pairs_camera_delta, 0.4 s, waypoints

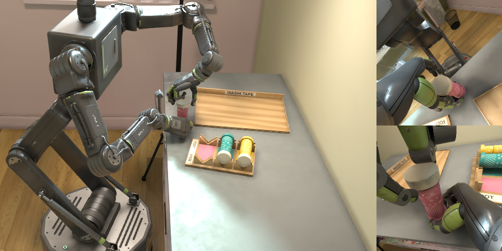R -25 5 1898, 5 18 98, 99 11 -7, 29, tips 15 15 124, 14 75 125, 6 45 63, -10 43 56, -22 42 51. L -21 -94 1837, -5 83 56, 99 12 -9, 62, tips 15 -8 124, 24 -85 126, 7 -86 126, -10 -40 66, -21 -39 59. Base. Camera 1081, 5 -83 -56

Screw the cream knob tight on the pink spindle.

R: position x=+0 y=+1 z=+1 rotation rx=-0.2 ry=-0.1 rz=+0.1 grip=-15 thumb thumb_x=-1 thumb_y=+30 thumb_z=-8 index index_x=+5 index_y=-30 index_z=-9 middle middle_x=+0 middle_y=+0 middle_z=+0 ring ring_x=+0 ring_y=-1 ring_z=+0 little little_x=+0 little_y=+0 little_z=+0 | L: position x=+0 y=+0 z=+0 rotation rx=+2.2 ry=-37.2 rz=-25.0 grip=-1 thumb thumb_x=+0 thumb_y=+0 thumb_z=+0 index index_x=+0 index_y=+0 index_z=+0 middle middle_x=+0 middle_y=+0 middle_z=+0 ring ring_x=+0 ring_y=+0 ring_z=+1 little little_x=+0 little_y=+0 little_z=+0 | base forward=+0 left=+0 turn_left=+0.0
